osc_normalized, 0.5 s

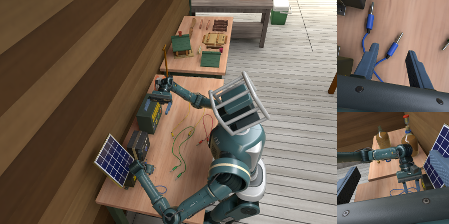R 463 -69 394, 5 99 -16, 100 -5 0, 110. L 504 98 72, -1 -53 -85, -100 1 1, 44. Base. Camera 77 821 1298, 24 -68 -69, -96 -25 -9

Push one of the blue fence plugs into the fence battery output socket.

[0.000, 0.000, 0.000, 0.000, 0.000, 0.000, -1.00, -0.095, -0.064, -0.297, 0.000, -0.018, 0.010, 0.14, 0.000, 0.000, 0.000]
